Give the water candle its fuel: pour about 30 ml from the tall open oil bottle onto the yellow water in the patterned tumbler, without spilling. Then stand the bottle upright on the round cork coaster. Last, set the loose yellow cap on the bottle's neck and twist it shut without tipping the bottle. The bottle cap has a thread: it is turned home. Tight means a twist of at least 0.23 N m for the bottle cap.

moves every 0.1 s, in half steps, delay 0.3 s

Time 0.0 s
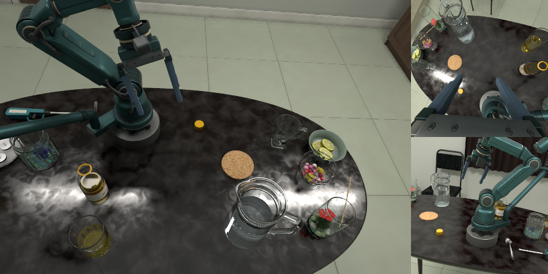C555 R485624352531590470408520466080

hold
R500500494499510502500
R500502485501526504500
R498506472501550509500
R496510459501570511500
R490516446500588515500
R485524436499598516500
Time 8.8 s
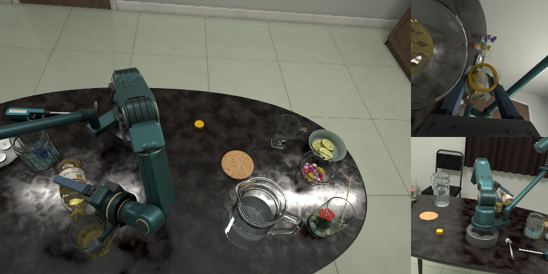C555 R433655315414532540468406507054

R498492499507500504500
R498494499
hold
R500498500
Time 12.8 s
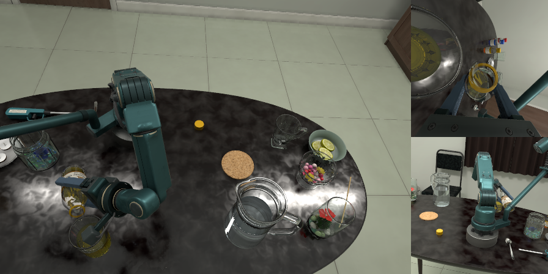C555 R433659314420551530456415529054

hold
hold
hold
hold
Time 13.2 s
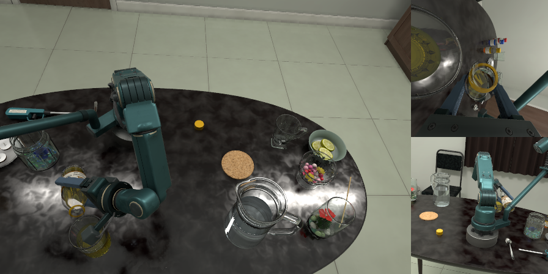C555 R433659314420551530456415529054

R507496498491498495500
R515494499482496490500
R532492500473490485500
R547492504469484484500
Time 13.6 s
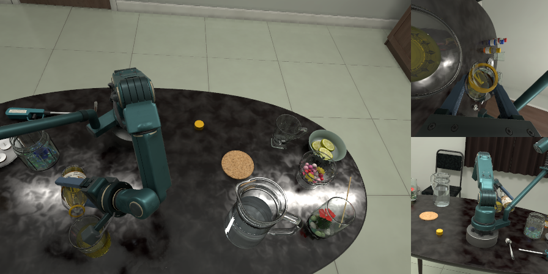C555 R433659314420551530456415528054

R562494509470478482500
R571496514471474480500
R578498519473472479500
R582500520475470479500
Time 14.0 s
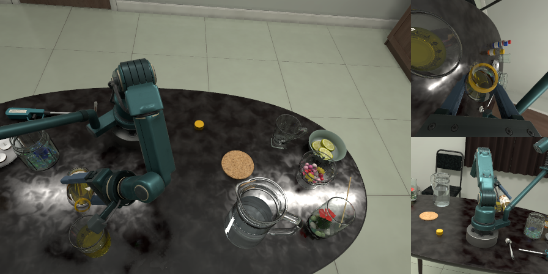C555 R438658314422561518448423537054

R586500521478470478500
R589502522479470479500
R593502525482468477500
R595502526482466477500
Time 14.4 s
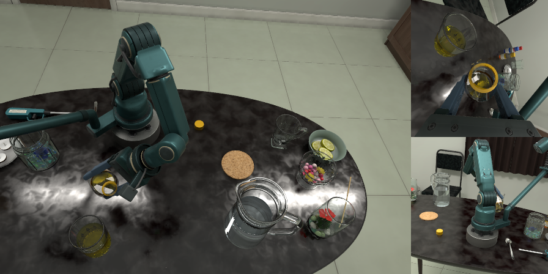C555 R451658317429571493433437539054

R598504527485466476500
R600504528486466477500
R602504530488466477500
R603504531489464475500
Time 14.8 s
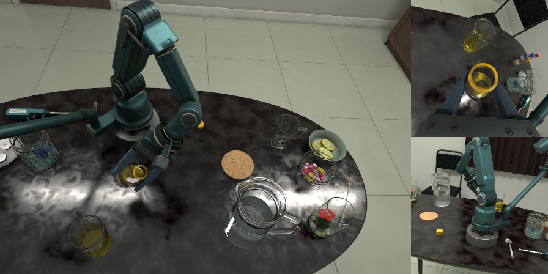C555 R467658321443577471418452532054

R607506532489464475500
R609508535491464474500
R612508538493462475500
R614508538495462475500
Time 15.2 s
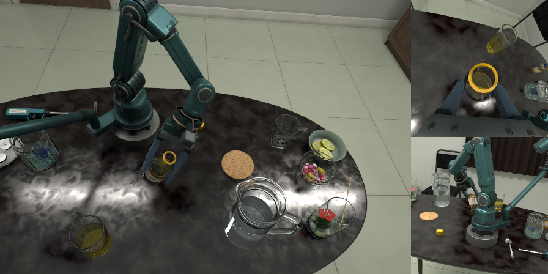C555 R485659327462580454407466517054

R618510540495462477500
R619512542497462476500
R620516545499462477500
R620518545500462479500
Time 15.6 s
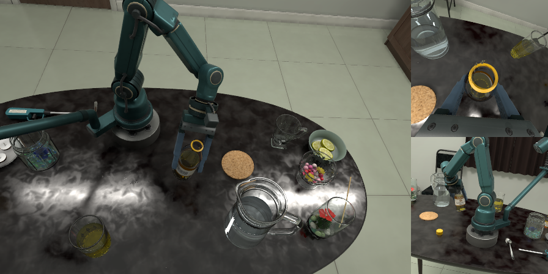C555 R504660333486581444402481496054

R616522545501464484500
R606526542500468485500
R584528533501478490500
R558526523
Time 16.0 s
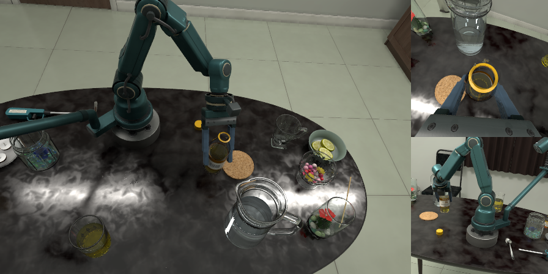C555 R525663341510581442404494474054

R534520513501494498500
R517514505
R506508500
hold
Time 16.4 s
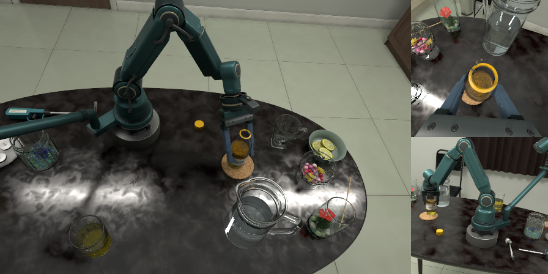C555 R540667347524580445408500460054

hold
R500500500
hold
R498498499
